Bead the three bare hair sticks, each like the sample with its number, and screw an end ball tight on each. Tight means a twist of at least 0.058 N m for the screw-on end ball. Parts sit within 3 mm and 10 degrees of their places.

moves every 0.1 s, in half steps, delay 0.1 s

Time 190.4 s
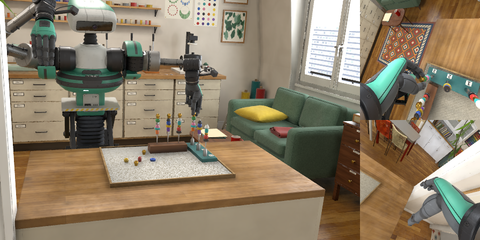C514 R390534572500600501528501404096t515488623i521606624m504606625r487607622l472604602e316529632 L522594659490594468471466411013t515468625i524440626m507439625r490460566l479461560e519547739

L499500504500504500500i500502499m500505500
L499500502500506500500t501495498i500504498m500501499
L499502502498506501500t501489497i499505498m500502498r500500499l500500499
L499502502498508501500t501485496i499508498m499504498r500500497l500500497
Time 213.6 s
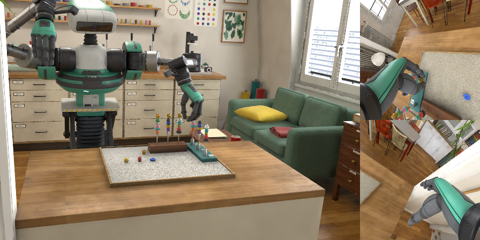C514 R390534572500600501528501404096t515488623i521606624m504606625r487607622l472604602e316529632 L516589617485599508414483548009t515467624i524445625m506441625r490457556l478458551e518544713

L573500530t500492498i499503499m499506497e502498506
L556502524t500490498m499507497
L536504517t500492498m500506497
L520506511t500493498i500502499
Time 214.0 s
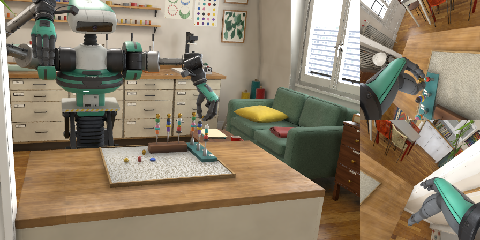C514 R390534572500600501528501404096t515488623i521606624m504606625r487607622l472604602e316529632 L531589623485598508414483548009t515467624i524445625m506441625r490457556l478458551e519544720

L506506507
L501504504
hold
L499502502
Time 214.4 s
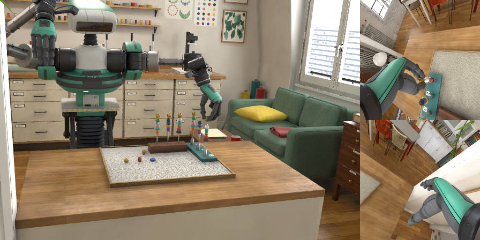C514 R390534572500600501528501404096t515488623i521606624m504606625r487607622l472604602e316529632 L534590624485599508414483548009t515468624i524445625m507442625r490457556l478458551e519544721

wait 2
L498504501
L499510498
L502514499
L501514502i499501500
